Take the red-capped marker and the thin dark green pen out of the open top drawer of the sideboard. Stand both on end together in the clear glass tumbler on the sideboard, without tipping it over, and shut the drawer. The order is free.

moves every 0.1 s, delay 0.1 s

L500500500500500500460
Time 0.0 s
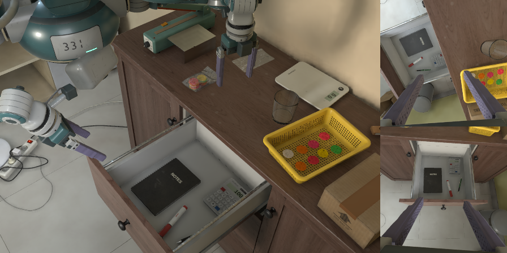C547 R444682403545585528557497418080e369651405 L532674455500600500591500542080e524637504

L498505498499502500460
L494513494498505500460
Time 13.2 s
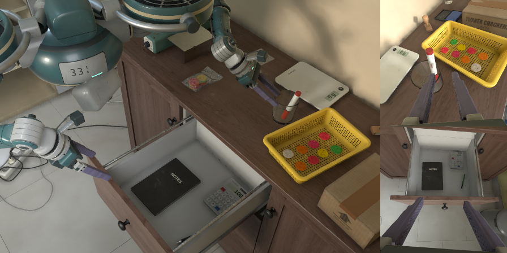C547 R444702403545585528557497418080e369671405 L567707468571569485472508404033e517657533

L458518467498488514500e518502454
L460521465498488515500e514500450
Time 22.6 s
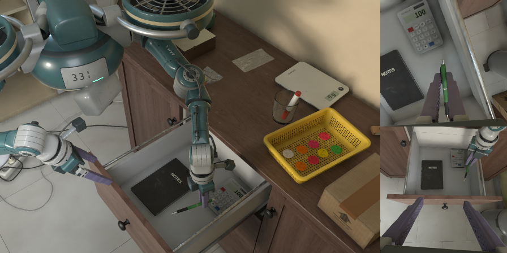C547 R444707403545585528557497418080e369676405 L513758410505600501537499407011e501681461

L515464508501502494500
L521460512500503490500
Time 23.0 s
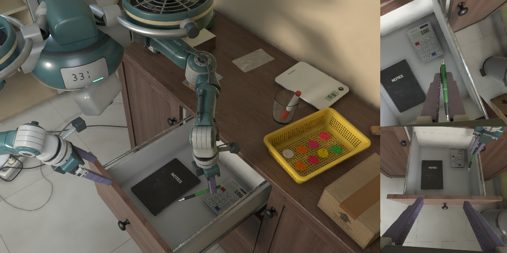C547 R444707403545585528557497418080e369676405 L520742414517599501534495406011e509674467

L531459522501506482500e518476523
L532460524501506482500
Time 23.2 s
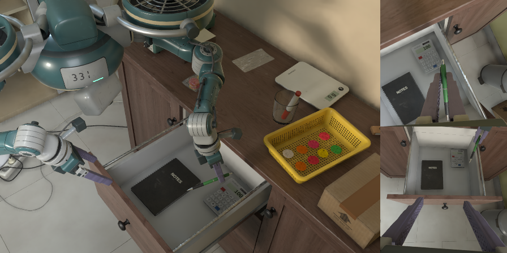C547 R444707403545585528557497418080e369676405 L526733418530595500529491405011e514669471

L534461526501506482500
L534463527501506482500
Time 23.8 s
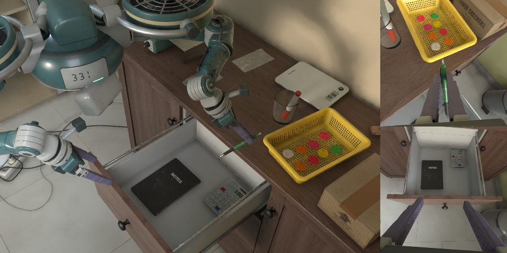C547 R444707403545585528557497418080e369676405 L547710435564577494510484402011e522660490

L535471532501505481500
L534473534501505481500
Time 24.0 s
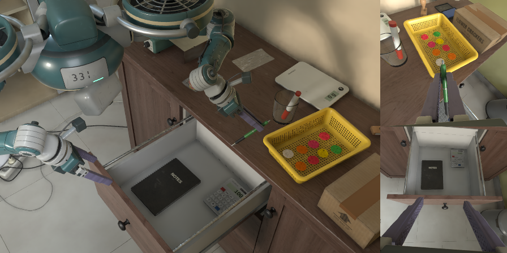C547 R444707403545585528557497418080e369676405 L555704442573568491504483401011e524659499

L533473537501506482500
L531475539501506482500
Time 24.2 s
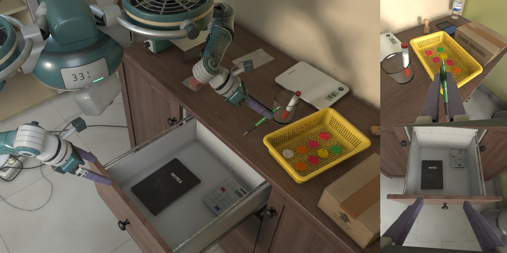C547 R444707403545585528557497418080e369676405 L562698449581558489498484401011e524660508

L530476541500506481500
L529479542500506481500
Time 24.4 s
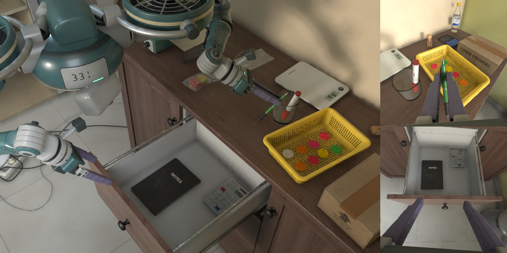C547 R444707403545585528557497418080e369676405 L568693457587547485491485402011e522661519

L527481544500506482500e472510552
L522483544500505483500e468511549
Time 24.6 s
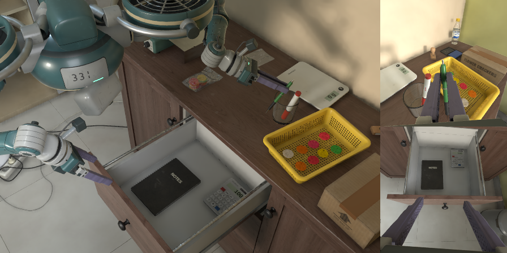C547 R444707403545585528557497418080e369676405 L574689466592535481485486402011e518663530

L517486541500505484500
L512489533501504487500
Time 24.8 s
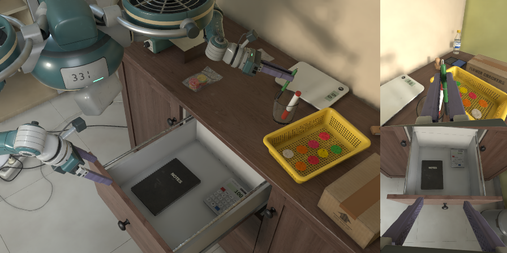C547 R444707403545585528557497418080e369676405 L579685475594524477479488403011e512665541

L508493525501503491500
L505496515500501494500
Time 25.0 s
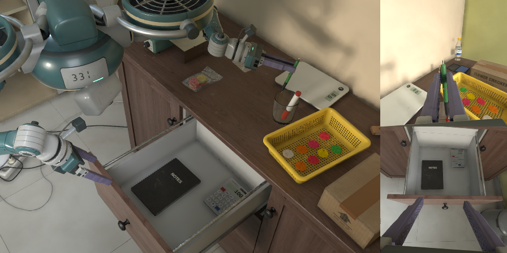C547 R444707403545585528557497418080e369676405 L581683481595516474475491403011e506666547

L502499507
L500500501500500499500
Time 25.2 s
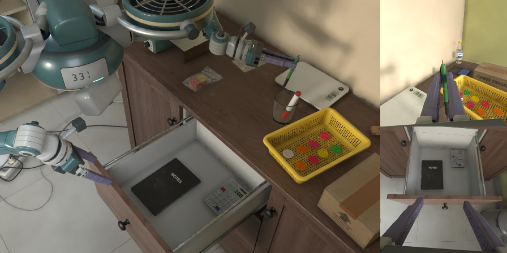C547 R444707403545585528557497418080e369676405 L582683484596512474475492404011e503666550

hold
hold
L505507500500497501500
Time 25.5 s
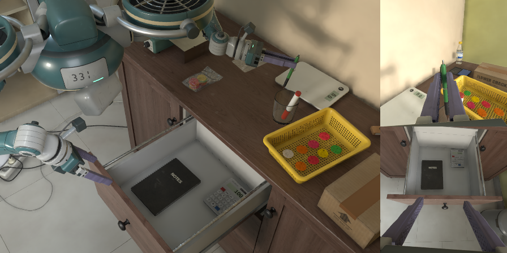C547 R444707403545585528557497418080e369676405 L582683484596512474474492404011e503666550

L510515501500495501500
L511521500501495501500
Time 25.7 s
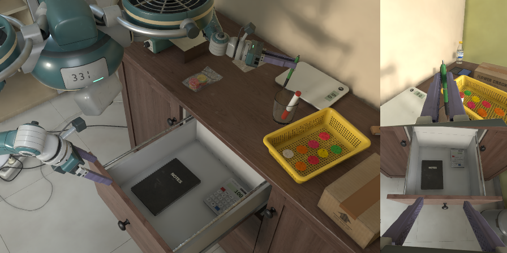C547 R444707403545585528557497418080e369676405 L582684484596513475476492403011e503666549

L508523499501497501500
L506526498
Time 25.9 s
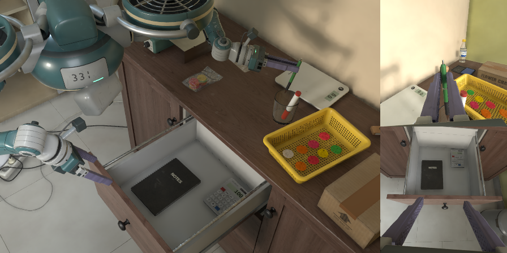C547 R444707403545585528557497418080e369676405 L585688484597513479479492402011e506667547

L505527498500499501500
L504525498
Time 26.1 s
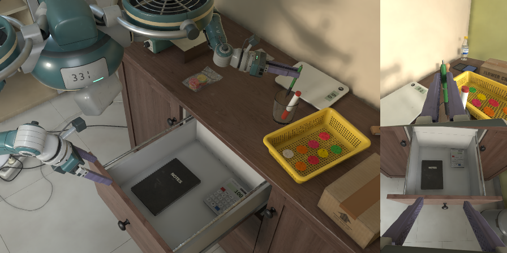C547 R444707403545585528557497418080e369676405 L586693484597513480481492402011e508667545

L503522498
L503519499
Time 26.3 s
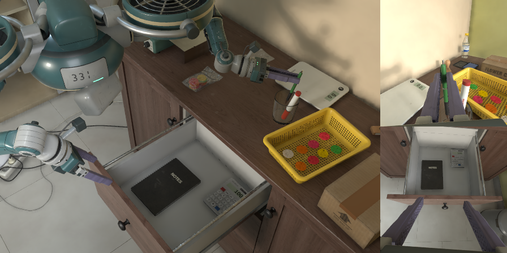C547 R444707403545585528557497418080e369676405 L587699483597514480481492402011e511667542

L503517499e508497490
L502514499e508495490
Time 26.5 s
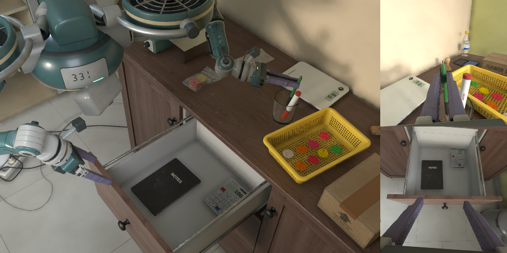C547 R444707403545585528557497418080e369676405 L588703483597514480481492402011e512667540

L502511499e506496492
L501506499e504499494
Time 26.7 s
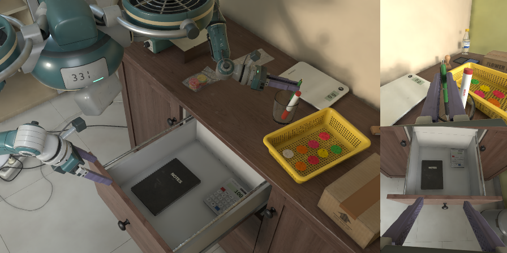C547 R444707403545585528557497418080e369676405 L588706483597514480481492402011e514666538

L500503500500500500515
hold
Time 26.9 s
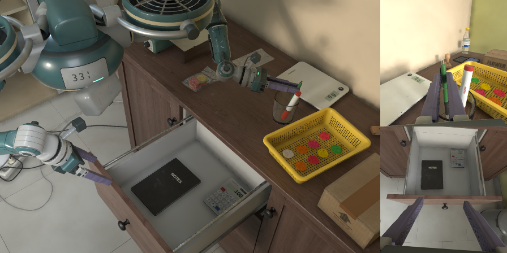C547 R444707403545585528557497418080e369676405 L588707483597514480481492402011e515666536

L500500500
hold
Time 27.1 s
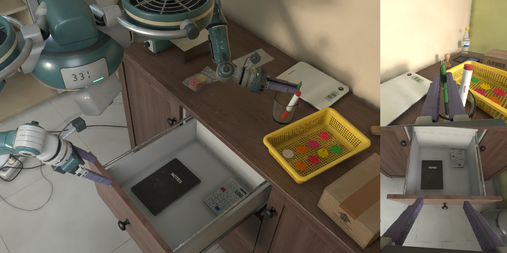C547 R444707403545585528557497418080e369676405 L588708483597514480481492402011e515666536

hold
hold
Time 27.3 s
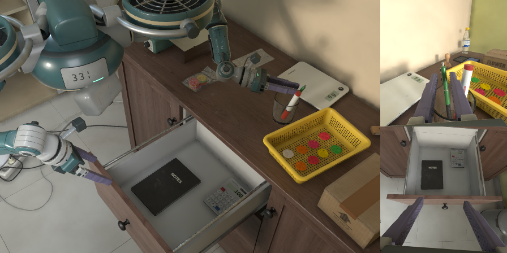C547 R444707403545585528557497418080e369676405 L588708483597514480481492402026e515666536

hold
hold
L491498502
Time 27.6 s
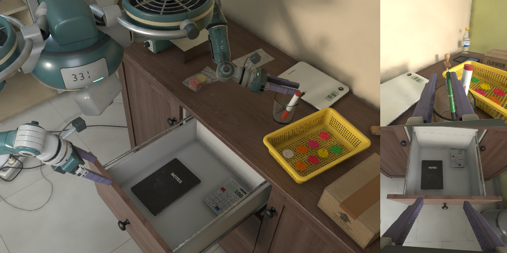C547 R444707403545585528557497418080e369676405 L588708483597514480481492402026e515666536

L481496504e496494508
L473495503e494495509
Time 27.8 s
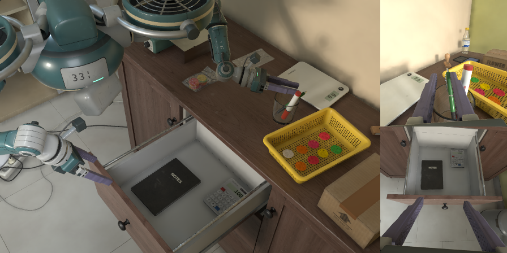C547 R444707403545585528557497418080e369676405 L587707483597514480481492402026e514666537

L469494499500500501500
L467496487499499504500
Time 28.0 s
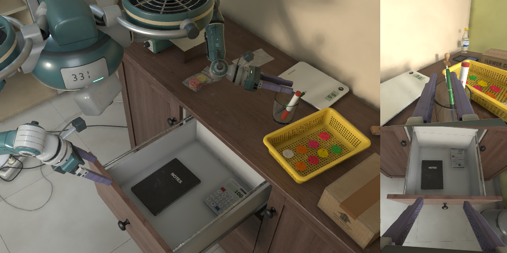C547 R444707403545585528557497418080e369676405 L582706484597514480481492402026e513664539

L466500475498499508500
L468504462496498513500
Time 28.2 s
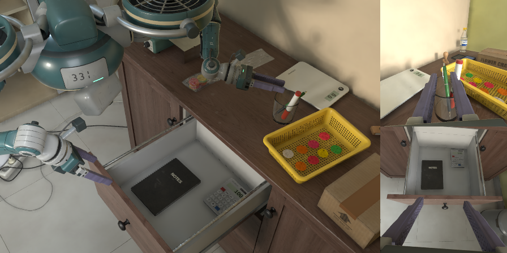C547 R444707403545585528557497418080e369676405 L575705482597516481482491402026e513664539

L470507455495498517500
L469508451495498519500
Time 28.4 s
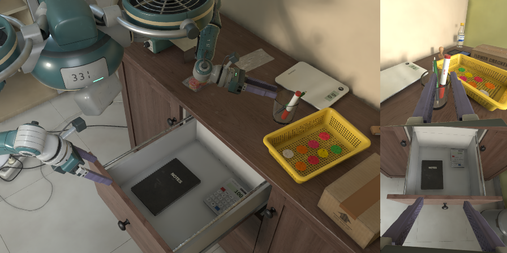C547 R444707403545585528557497418080e369676405 L568706475595524481484487402026e516665534

L467508452495497520474
L465508454496497520500
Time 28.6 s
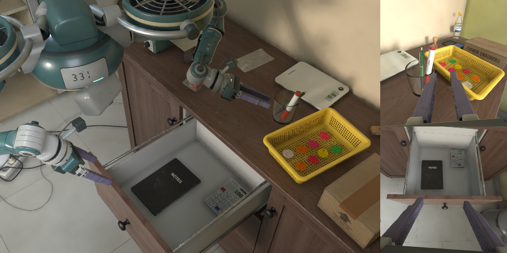C547 R444707403545585528557497418080e369676405 L561707465591536482487482402026e520665525

L463508456496498520500
L462509458495498520500e504490454
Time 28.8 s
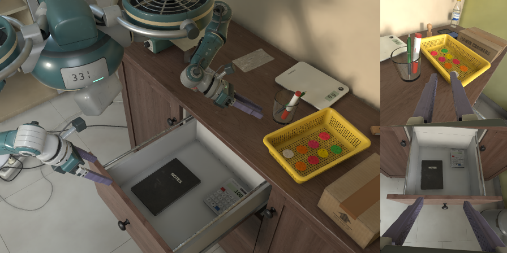C547 R444707403545585528557497418080e369676405 L554709455586548482493477403021e523663514

Re499498500 L461510459495497520500e500490455
L460511458495497520500e497493458
